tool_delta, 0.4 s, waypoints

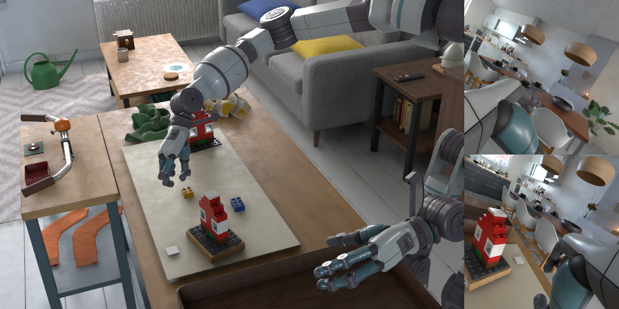R -202 909 1346, -1 96 -28, -44 -26 -86, 27, tips 24 26 133, 25 91 135, 8 55 93. L 161 743 824, -90 39 19, 29 22 93, 119, tips 21 14 152, 30 -130 154, 6 -130 154. Base. Camera 1030, -2 52 86, 100 4 0

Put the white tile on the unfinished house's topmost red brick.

R532569536518499450499t500500500i499500501m500500499 L500500500500500500500t500500500
